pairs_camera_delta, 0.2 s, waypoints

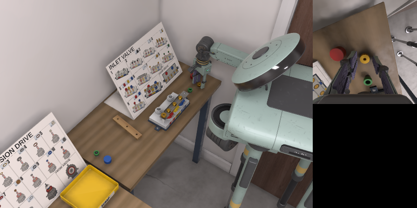R 223 -111 1967, -2 66 75, 57 62 -54, 39. Base. Camera 2178, 2 -66 -75

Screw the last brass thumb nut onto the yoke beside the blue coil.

position x=+0 y=+0 z=+0 rotation rx=+0.0 ry=+0.4 rz=-0.3 grip=-28 | base forward=+0 left=+0 turn_left=+0.0
